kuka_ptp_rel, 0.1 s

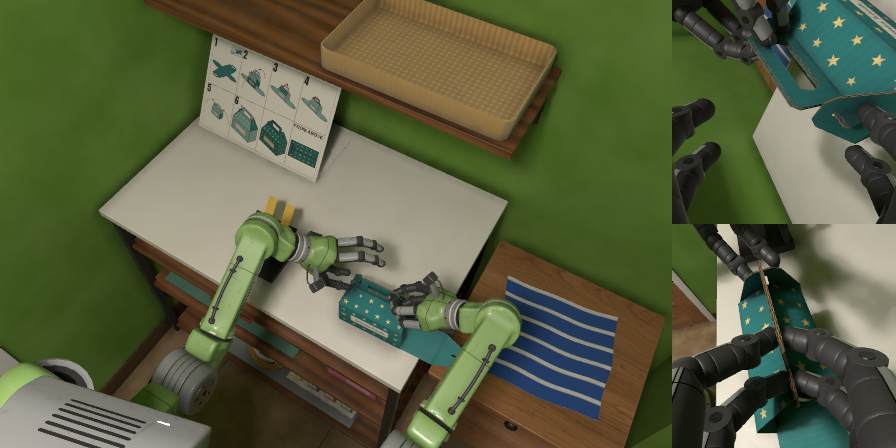R joints 9 17 56 32 98 -124 65, 627 -78 134, 11 80 -59, 96 -23 -14, 0, tips 18 -9 143, 18 4 143, -18 13 143, -18 -1 142. L joints -1 5 51 66 75 -104 -13, 645 20 170, 44 -68 -58, -31 49 -81, 102, tips 18 61 146, 18 -58 147, -18 -58 147, -18 58 147. Torso joints 610. Base. Camera 78 -238 1232, 50 28 -82, 48 -88 -1

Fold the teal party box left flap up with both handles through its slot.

L: PTP_REL {A1 0.09, A2 0.09, A3 -0.13, A4 -0.11, A5 0.03, A6 0.07, A7 -0.18}
L: GRIP(87.1)
L: SET_thumb({thumb_x 1.0, thumb_y -1.0, thumb_z 0.2})
